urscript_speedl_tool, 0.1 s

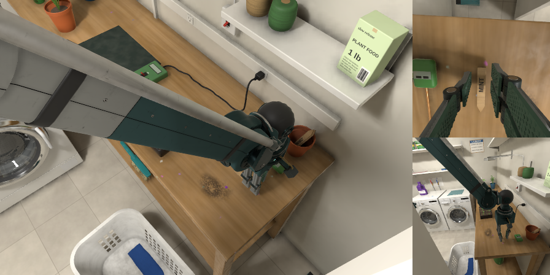R 155 847 412, 0 100 0, -74 0 -67, 36. Camera 896, 0 83 56, 100 0 0

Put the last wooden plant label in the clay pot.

speedl(in_tool([0.005, 0.001, 0.060, 0.00, 0.00, 0.00]), a=5)
rq_move(198)
